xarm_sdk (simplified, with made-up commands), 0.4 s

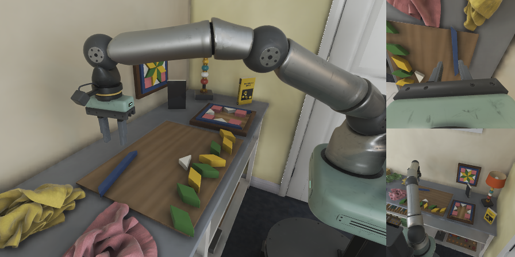R 652 353 144, 1 0 -100, 98 22 1, 38. Base. Camera 246 720 446, 38 -80 -46, -90 -44 3
arm.set_servo_cartesian([652.1, 353.1, 144.1, 179.7, -0.1, 102.7])
arm.set_gripper_position(294)
base.move(0.0, 0.0, 0.0)

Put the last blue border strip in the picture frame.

arm.set_servo_cartesian([653.1, 364.0, 132.6, 179.8, 0.0, 102.8])
base.move(-0.2, 0.0, 0.0)
